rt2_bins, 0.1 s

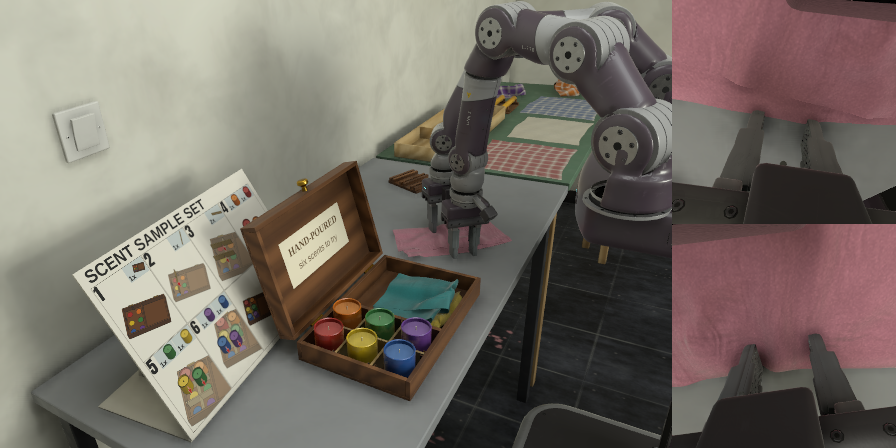R 463 -54 14, -1 1 -100, 71 71 0, 43. L 376 44 13, 1 -1 -100, -76 -65 0, 35. Base. Camera 21 1119 650, 49 -75 -45, -85 -52 -6

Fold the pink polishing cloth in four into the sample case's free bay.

0 128 128 128 128 128 128 137 128 128 129 128 128 128 159 128 128 128
